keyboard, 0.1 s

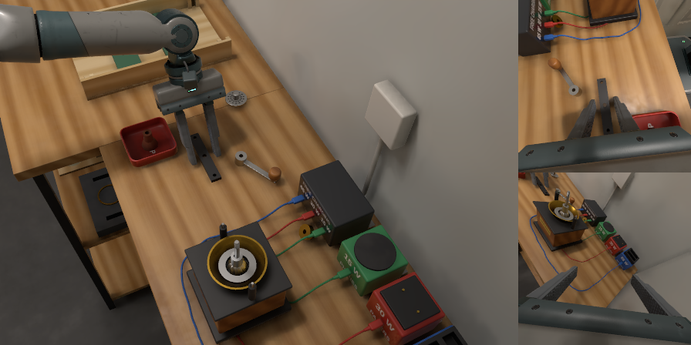R 41 666 104, 55 63 54, 84 -42 -36, 128. L -95 814 648, 17 92 -35, -90 0 -43, 42. Camera 831, 2 80 59, 100 -2 0

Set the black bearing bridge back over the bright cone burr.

L> x40
